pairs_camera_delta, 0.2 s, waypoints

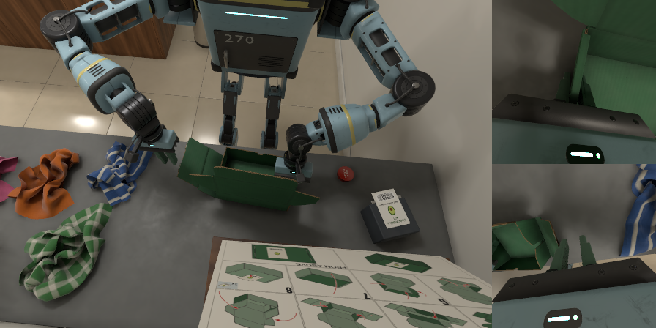R -233 -13 856, 16 54 82, -97 -8 24, 22. L 143 95 929, -3 79 61, -98 -15 14, 15. Base. Camera 896, 3 -44 -90

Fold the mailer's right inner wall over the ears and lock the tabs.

R: position x=+4 y=+17 z=+32 grip=+20 | L: position x=+0 y=+4 z=+7 rotation rx=-0.3 ry=+0.3 rz=-0.3 grip=-1 | base forward=+0 left=+0 turn_left=+0.0
